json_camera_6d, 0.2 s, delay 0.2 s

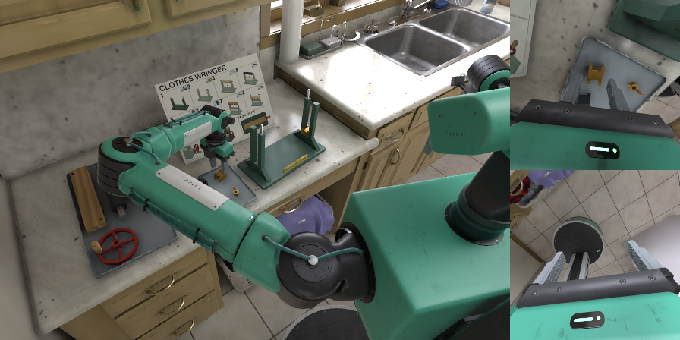R 518 -64 846, 1 68 73, 98 -15 13, 110. L -124 -10 1099, 0 69 72, 77 46 -44, 44. Base. Camera 856, 0 -68 -73
{"right": {"position": [0.518, -0.064, 0.846], "rotation": [-0.198, -0.714, 0.671, 0.980, -0.148, 0.132], "gripper": 0.110}, "left": {"position": [-0.124, -0.010, 1.099], "rotation": [0.636, -0.560, 0.531, 0.772, 0.458, -0.441], "gripper": 0.044}, "base": [0.000, 0.000, 0.000]}

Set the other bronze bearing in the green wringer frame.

{"right": {"position": [0.518, -0.064, 0.847], "rotation": [-0.198, -0.715, 0.671, 0.980, -0.148, 0.132], "gripper": 0.110}, "left": {"position": [-0.124, 0.018, 1.129], "rotation": [0.637, -0.560, 0.531, 0.771, 0.460, -0.440], "gripper": 0.044}, "base": [0.000, 0.000, 0.000]}
